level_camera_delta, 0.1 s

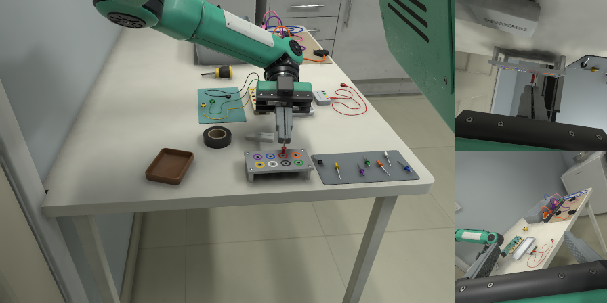R 545 237 764, -78 7 62, 59 38 71, 110. L 108 379 580, -6 40 -92, 100 0 -6, 2. Camera 447, 0 58 81, 100 0 0

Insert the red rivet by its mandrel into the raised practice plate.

R500500500500500500500 L499503500500500500498
